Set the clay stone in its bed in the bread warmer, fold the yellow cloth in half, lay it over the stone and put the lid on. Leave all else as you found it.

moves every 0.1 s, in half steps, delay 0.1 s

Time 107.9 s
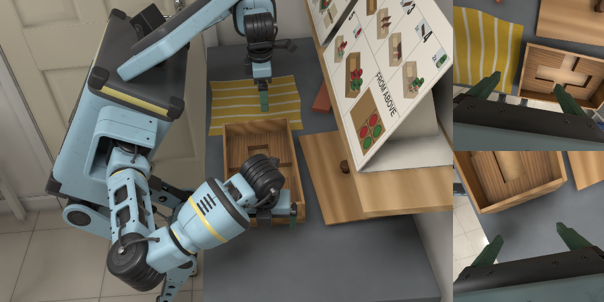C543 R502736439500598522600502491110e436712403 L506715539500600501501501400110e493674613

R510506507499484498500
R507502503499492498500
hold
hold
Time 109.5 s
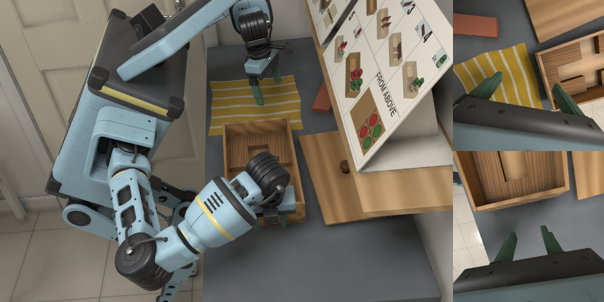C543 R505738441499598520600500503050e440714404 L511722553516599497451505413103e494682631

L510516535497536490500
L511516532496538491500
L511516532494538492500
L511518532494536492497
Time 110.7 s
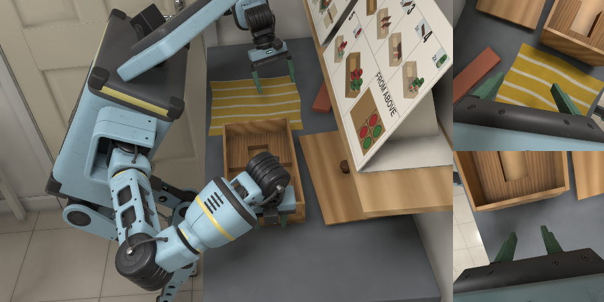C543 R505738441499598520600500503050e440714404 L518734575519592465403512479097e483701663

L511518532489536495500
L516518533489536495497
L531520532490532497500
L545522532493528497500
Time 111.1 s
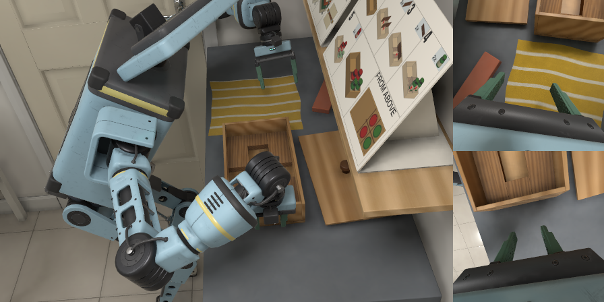C543 R505738441499598520600500503050e440714404 L521737582511588454401515505094e477708671

L561526530494526499500
L571528530494524499500
L577530531494522499500e521512478
L577528531496520498500e525508472
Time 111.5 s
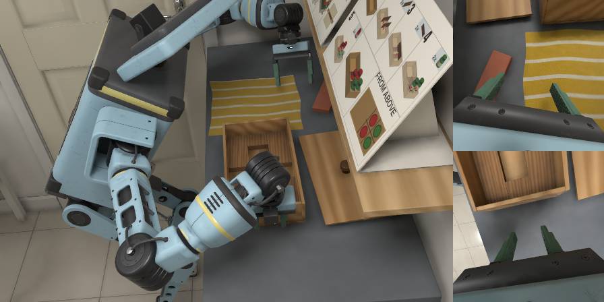C543 R505738441499598520600500503050e440714404 L534743588502586448404515522094e479713669

Re500494500 L571524530496518498500
L560522526496516498500
L543516518497512500500
L525512511498508501500
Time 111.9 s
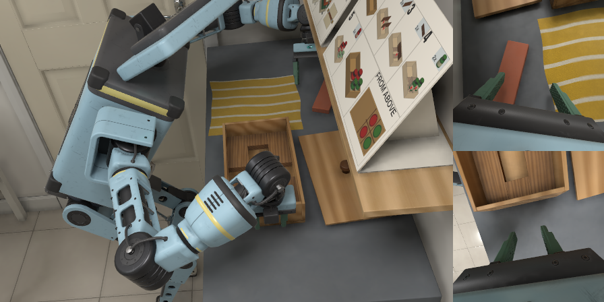C543 R505738441499598520600500503050e440713404 L548747593496584446407517533094e484715662

L514504505499504498500
hold
hold
hold
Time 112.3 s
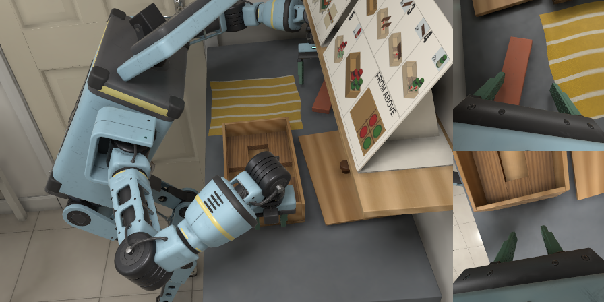C543 R505738441499598520600500503050e440713404 L551749595494583445409518537094e486716659

L507500500501500502500
L514502499502500503497
L523506498502500506500
L530508498503500508495
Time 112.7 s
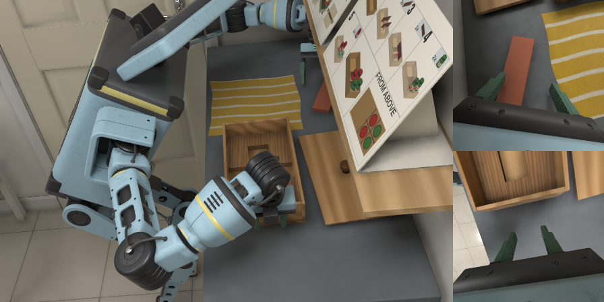C543 R505738441499598520600500503050e440713404 L553749595492584446408516537091e488716658

L534512495505500511500
L531516495507500513494
L522518496507500513500
L513518498505500511500
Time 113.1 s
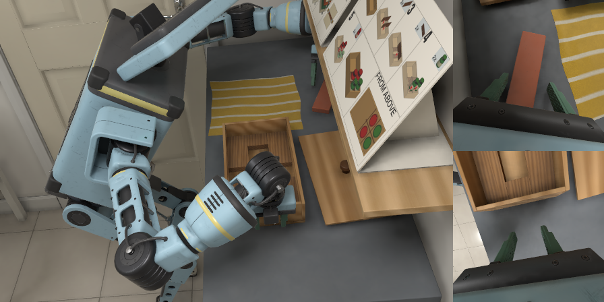C543 R505738441499598520600500503050e440713404 L560752594485584448408506538080e494715646

L507514500504500509500
L503510500
L500504500501500502500
L500502500501500502497
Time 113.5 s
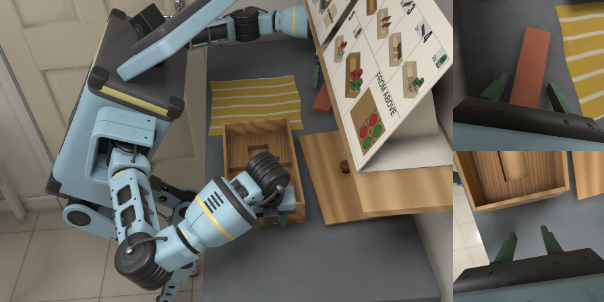C543 R505738441499598520600500503050e440713404 L561754594480584450407501538080e497714639

hold
R500500500 L500500500500500500460
L500500500500500500460
L500500500500500500460
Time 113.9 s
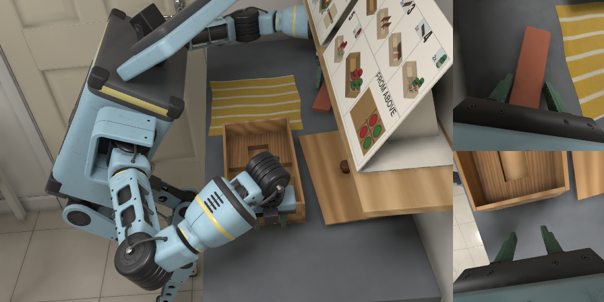C543 R505738441499598520600500503050e440713404 L561754594480585451407500538063e497714638

L500500500500500500490
L500500500500500500490
L500500500500500500490
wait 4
L497496500
L494492499
L480486500
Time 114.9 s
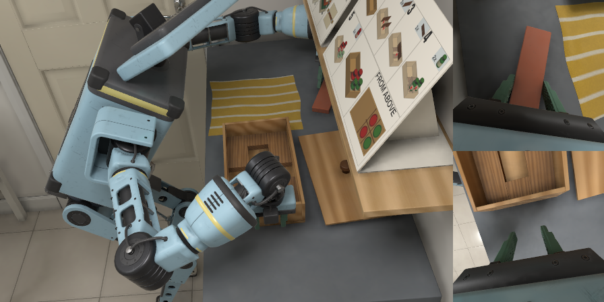C543 R505738441499598520600500503050e440713404 L561754594480585451407500538056e497714639

L462480498
L440478499
L423478499e458502579
L413478496e455496577
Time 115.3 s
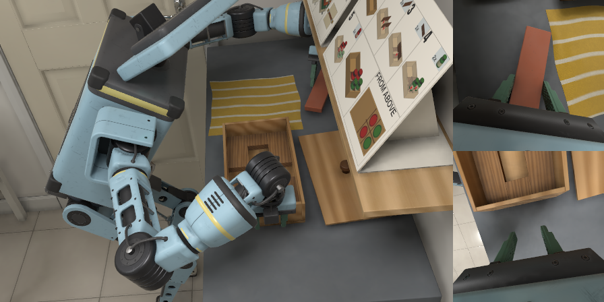C543 R505738441499598520600500503050e440713404 L553752593480585451407500538056e493715648

L410474491498500501500
L412458484497496502500
L418446478497494502500
L422436467498492501500
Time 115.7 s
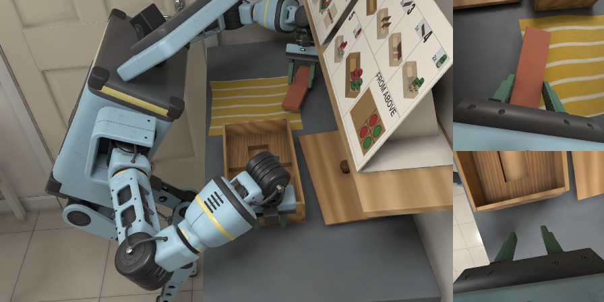C543 R505738441499598520600500503050e440713404 L537748592481585451407500537056e484715663

L428434455498490501500e484470519
L440444440498490501500e500470500
L452458423498488501500e516476481
L464476405498488501500e530482463
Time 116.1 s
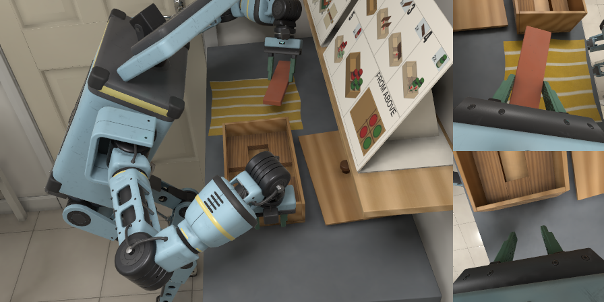C543 R505738441499598520600500503050e440713404 L519734583485585449404500529056e480710667

L471490395498488501500e540486449
L475496390500488500500e542488442
L476496389499486498500e542486435
L476494389497486500500e540482429
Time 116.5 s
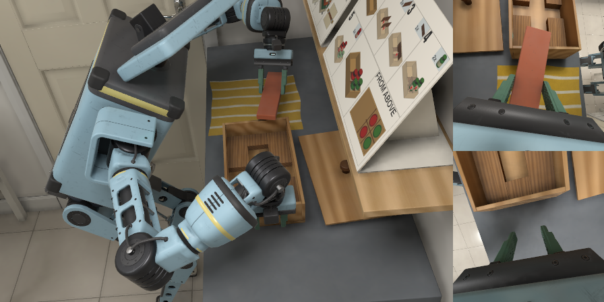C543 R505738441499598520600501503050e440713404 L512732561489585448402500520056e488707658

L476496389498488501500e539476420
L476498389500488500500e535474415
L476498389500486500500e531474409
L476496389497486500500e525476405
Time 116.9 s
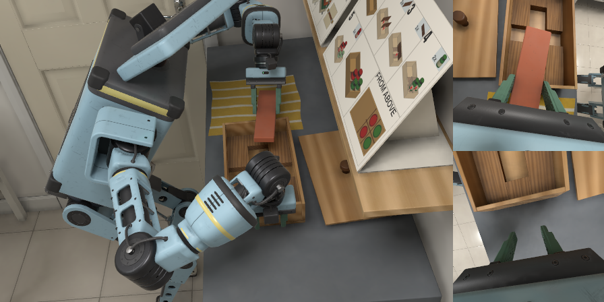C543 R505738441499598520600500503050e440713404 L508732541494585448401500512056e496702641

L478496390497488500500e519478403
L481504398499488498500e514484406
L484512410499490498500e508490415
L490528431500492500500e505502435
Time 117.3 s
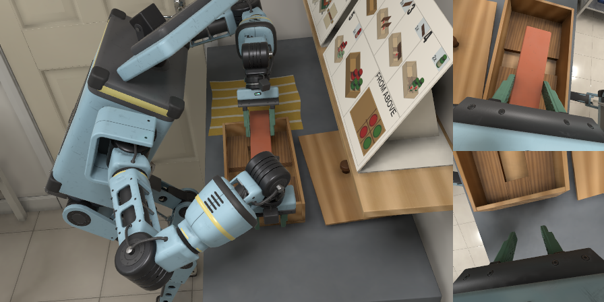C543 R505738441499598520600500503050e440713404 L502732515500585447400500500056e500697620

L497542451e503516453
L501548467e503524470
L502548479e503524483
L501536487
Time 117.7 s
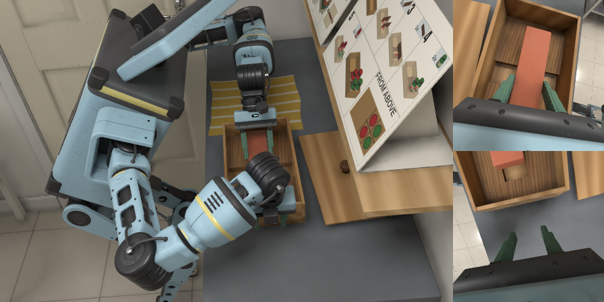C543 R505738441499598520600500503050e440713404 L500739503501585448400500497056e501700609

L500522493
L500508497
hold
L500498500497500500500
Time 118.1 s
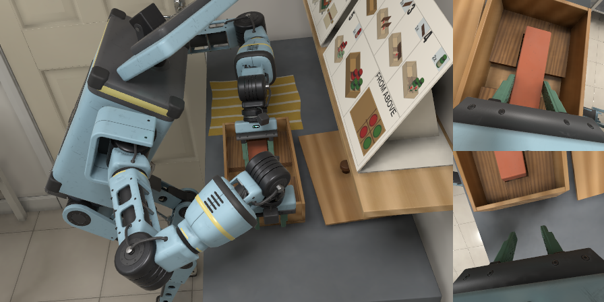C543 R505738441499598520600500503050e440713404 L500747501502585447400500497056e501703607

hold
hold
hold
L502498503
L502500506
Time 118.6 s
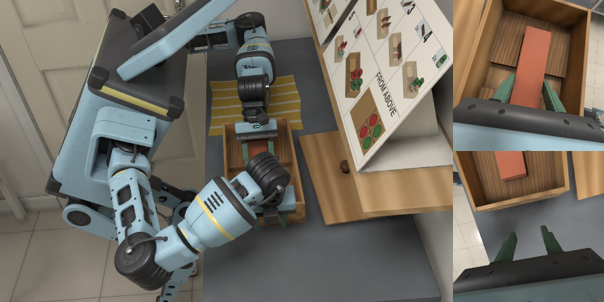C543 R505738441499598520600500503050e440713404 L500747501502584447400500497056e501703607

L502502506
L502504506
L501506504
L500506503
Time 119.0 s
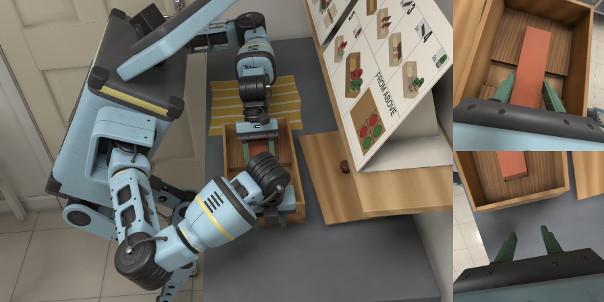C543 R505738441499598520600500503050e440713404 L501748502502585447400500497056e501704608

L500506500
L500506500
L500508500
L500508500
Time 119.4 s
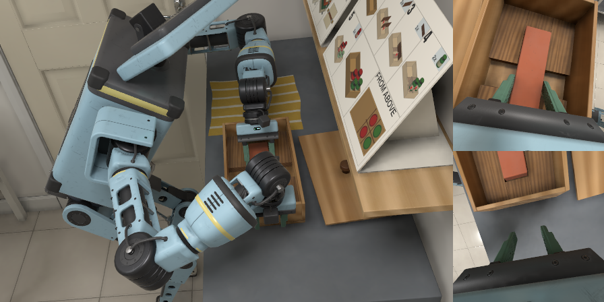C543 R505738441499598520600500503050e440713404 L501750502502585447400500497056e502705608

L500508500
L498506501
L498508501
L501506502
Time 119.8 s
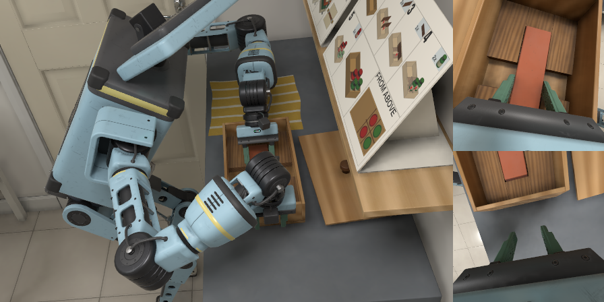C543 R505738441499598520600500503050e440713404 L501752502502584446400500497056e502706608

L501504502
hold
hold
L500500500500500500522
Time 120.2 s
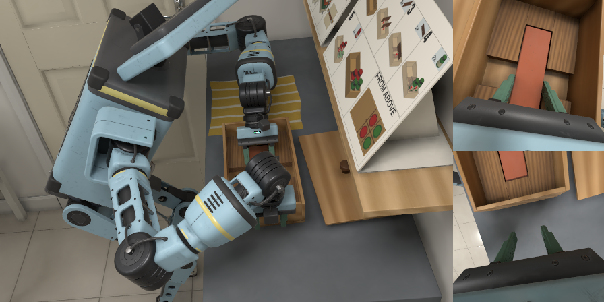C543 R505738441499598520600500503050e440713404 L501753502502585447400500497056e502706608

hold
hold
hold
hold
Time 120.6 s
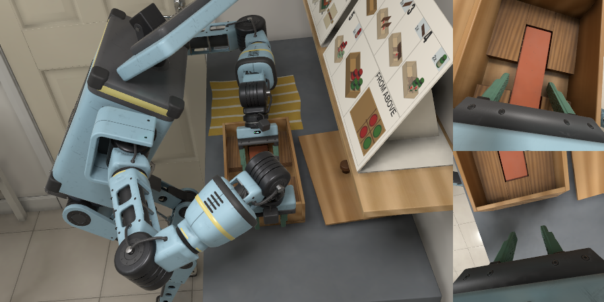C543 R505738441499598520600500503050e440713404 L501753502502585447400500497078e502706608

hold
R500496500 L500498500
R500488500e501494502 L500490500e500510500
R500476500e501488502 L500476500e497512500
R500466500e502478503 L500464500e494504499
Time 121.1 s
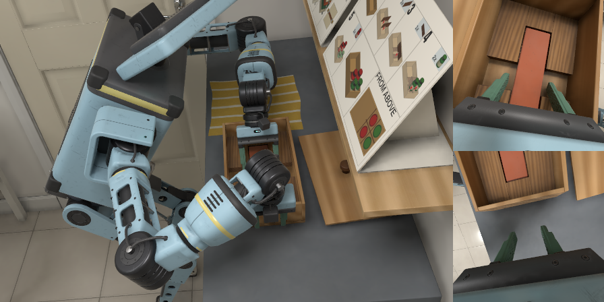C543 R505736441499598520600500503050e440713404 L501751502502585447400500497078e502707608

R500456500e502470503 L499456498e493490497
R500446500499500498500e508468504 L499448498e492484496
R500440500e509470506 L500442500499500498500e492478496
R500444500e508466504 L500444500e492472496
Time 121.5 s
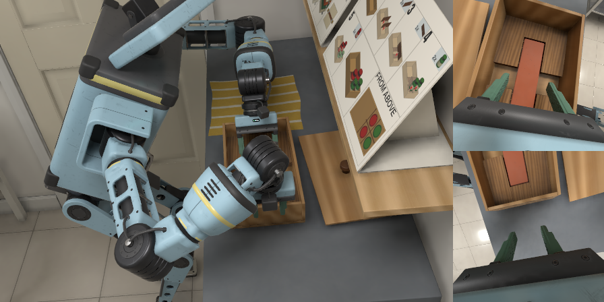C543 R505725441500598520600499503050e441707405 L501740502502585447400500497078e500706608

R500458500502500499500e502466503 L500458500e492472496
R500462500e500468503 L500462500e492472496
R500462500e501466504 L500460500e490472497
R500454500e504464505 L500454500e489468495
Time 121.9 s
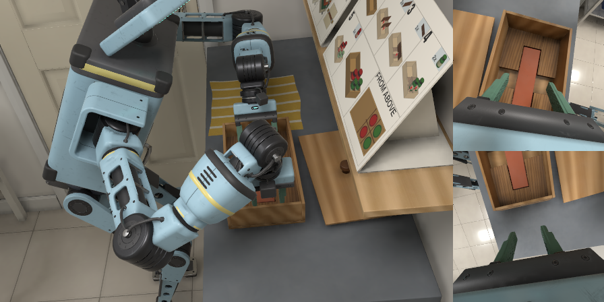C543 R505715441501598520600499503050e442700406 L501730502503584447400501497078e499700607

R500454500e501462504 L500456500502500499500e488464497
R500456500e499460506 L500458500e488464497
R498458501e499460506 L499458498e486464498
R498460501e499462506 L500460500e484464499
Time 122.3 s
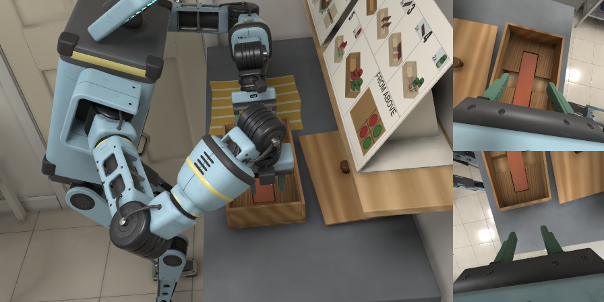C543 R505706441501598520600499503050e442692407 L501721502503585447400502497078e496692606

R500458500499500498500e497460507 L500458500499500498500e482464498
R500456500e499460508 L500456500e479464498
R500456500e497460510 L500458500e476464498
R501462502e498460511 L500464500e472468495
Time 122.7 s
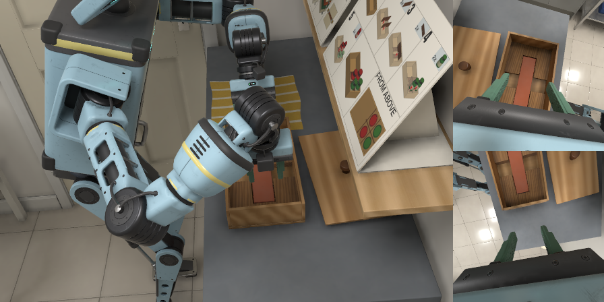C543 R504696441501598520600498503050e442683408 L501711502504584447400502497078e492684606

R501470502501500502500e495462511 L500472500501500502500e469472495
R500484500500500503500e493466510 L500484500500500503500e469482495
R502498499500500503500e496482508 L500498500500500503500e478502494
R503506500500500503500 L500504500e489514495
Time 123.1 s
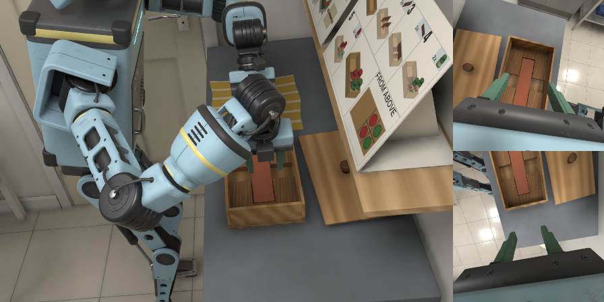C543 R504691441500598520600499503050e441675411 L501706502502584447400501497078e486678605

L500506500501498502500
hold
hold
hold
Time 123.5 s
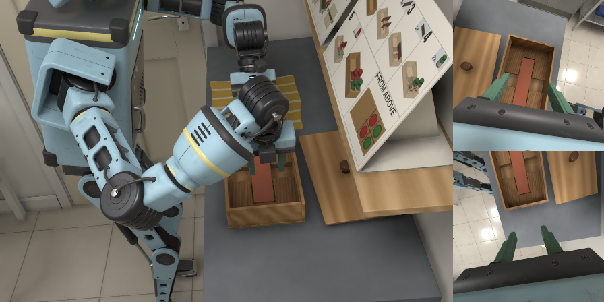C543 R505692441498598520600501503050e441675411 L501707502502585447400500496078e485681604

R498500511e498492497 L500500510502502499500
R499506526e496488495 L500504524504502499497
R499516550500502500500e502488499 L500510544508500501500
R497522571e507490503 L500514562511500502500
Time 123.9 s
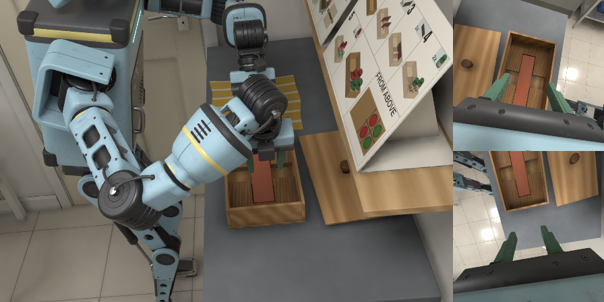C543 R505693444499598520600501503050e441674411 L501708505502586449400500497075e485681606

R494528588e517502510 L501518576514502499500
R494534598500502500500e531516519 L500524586517502500496
R496536601 L500524589517502500500
R496536601 L501524590518502502497
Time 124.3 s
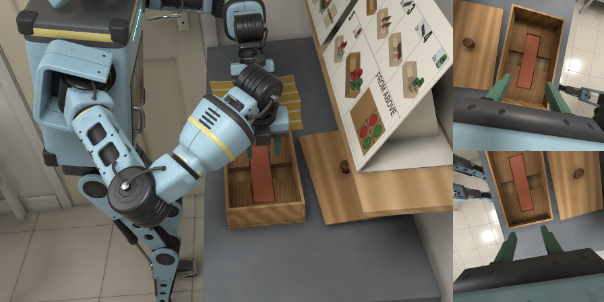C543 R504700464499598520600501502050e445674413 L501713522501591458400500498071e485681617

R494536601 L501522590518502502500
R495536602502502499500 L500522589517502500500
R496536601 L500524589517502500500
R496534601500502500500 L500524589518502502495
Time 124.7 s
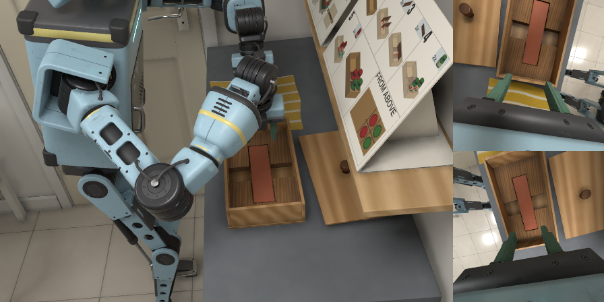C543 R503708486499598520600501501050e454680421 L501718541501595470400500499068e483681629

R495536600500502500500 L500524589518502502500e485490555
R494536601 L501524590517502500500e483488554
R494536601500502500500 L501522590519502499500
R495534602 L501522590519502499495
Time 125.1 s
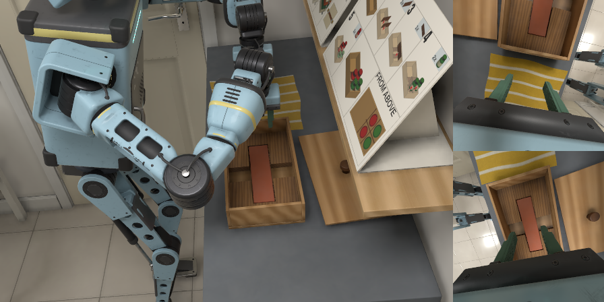C543 R502716505499598520600501500050e465687433 L501723558500598481400500500063e479680642

R496536601502502499500 L500524589517502500500
R496536601 L500522589518502502500
R496536601499502498500 L501522590518500502500
R496536601 L501522590517500500495
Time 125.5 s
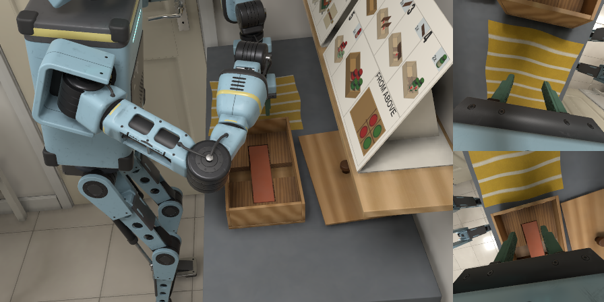C543 R501724529500598520600501498050e473693449 L502728580500600496400500502058e474679652

R497538598502502499500 L500526589517502500500
R495542592 L500532582517502500500
R496552580 L500546572514502499500e475502530
R498562566500502500500 L500556562512502499500
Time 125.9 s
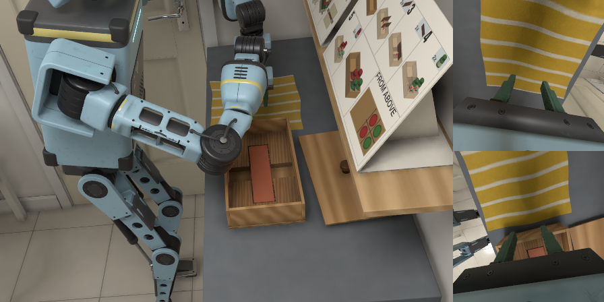C543 R501733550500598520600501497050e478698467 L502735598500600508400500503053e468679661

R500568547 L500562547509500499500
R499564533 L500564534507500500497
R500548520 L501550522504500499500
R499530513 L499530513504502499500
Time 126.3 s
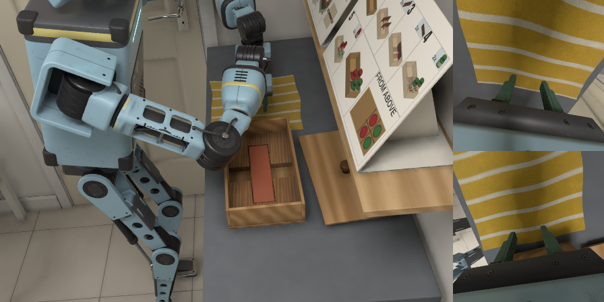C543 R500747559500598520600501496050e477703477 L502748607500599514400500503050e464682665

R500514507 L500514507
hold
L500500500
hold
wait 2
